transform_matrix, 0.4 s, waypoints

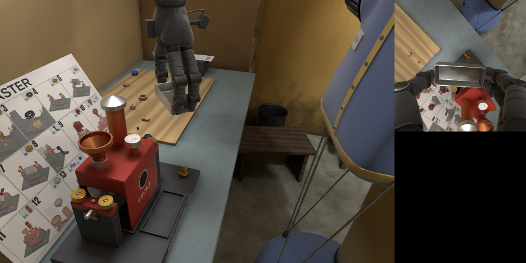R 565 135 1036, 0 -1 -100, -60 80 -1, 105, tips 0 -66 176, 15 62 178, -15 61 178. Camera 420 673 1293, 13 -83 -55, -98 -18 3
matrix: -0.797 -0.604 0.000 0.565 -0.604 0.797 -0.014 0.135 0.009 -0.011 -1.000 1.036; gripper: 0.105; thumb: 0.000 -0.066 0.176; index: 0.015 0.062 0.178; middle: -0.015 0.061 0.178

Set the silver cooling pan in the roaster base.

matrix: -0.984 -0.180 -0.001 0.553 -0.180 0.984 -0.001 0.232 0.001 -0.001 -1.000 1.057; gripper: 0.090; thumb: 0.000 -0.052 0.177; index: 0.015 0.050 0.178; middle: -0.015 0.050 0.178
